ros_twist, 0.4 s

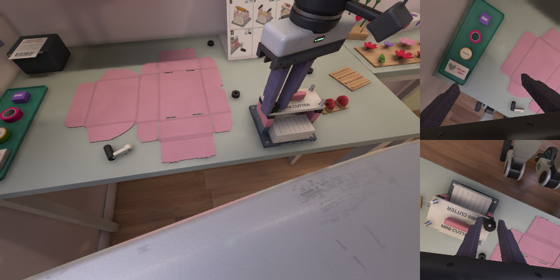R 346 -246 108, 0 1 -100, -8 100 1, 32. L 550 300 218, 0 0 -100, 50 -87 0, 128. Base. Head -20 57. Camera 136 -23 390, 51 -18 -84, -33 -94 0

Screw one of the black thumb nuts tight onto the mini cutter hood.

right_twist: {linear: {x: 0.001, y: 0.000, z: 0.000}, angular: {x: 0.00, y: 0.00, z: 0.00}}
right_gripper: {position: 0.000}
left_twist: {linear: {x: 0.000, y: 0.000, z: 0.000}, angular: {x: 0.00, y: 0.00, z: 0.00}}
left_gripper: {position: 0.128}
cmd_vel: {linear: {x: 0.000, y: 0.000}, angular: {z: 0.000}}
head: {pan: 0.00, tilt: 0.00}
